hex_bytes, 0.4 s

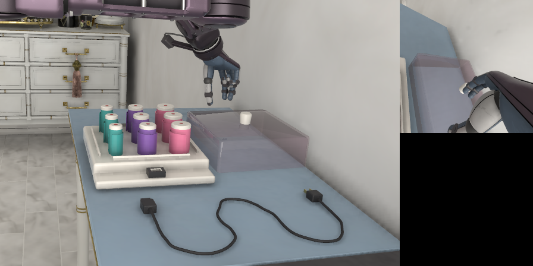R 61 270 1138, 10 99 -6, 59 -1 81, 56, tips 13 5 105, 20 73 105, 5 73 105, -8 34 55, -18 33 50. Base. Camera 418, 2 30 95, 100 -7 0

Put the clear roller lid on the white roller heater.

76CB748628459289644EE800800800800800800800800800800800800800800800800800800
